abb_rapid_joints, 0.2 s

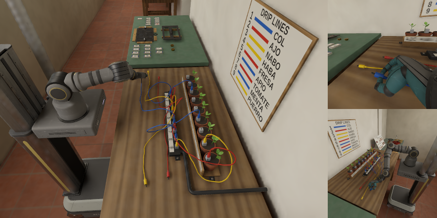R joints -4 79 58 107 24 -52 -8, 379 447 852, 0 73 -68, 100 -6 -6, 3, tips 14 26 90, 15 46 91, 5 38 53. Torso joints 594. Base. Camera 477 -675 1613, 4 71 -70, 100 -5 0
MoveAbsJ [-4.4,78.7,57.7,106.8,23.6,-52.1,-7.7], vmax, fine, tool0;
g_MoveTo 3.0;
Set_thumb [14.3,26.5,90.2];
Set_index [15.4,46.4,91.3];
Set_middle [5.3,37.8,53.1];
Set_torso [594.2];
Set_base [0.0,0.0,0.0];

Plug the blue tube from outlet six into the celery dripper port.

MoveAbsJ [-1.9,64.5,60.8,110.5,40.8,-48.1,-19.5], vmax, fine, tool0;
g_MoveTo 0.0;
Set_thumb [15.5,32.5,88.2];
Set_index [16.9,41.5,89.6];
Set_middle [5.2,37.1,53.6];
Set_base [0.1,0.2,0.0];
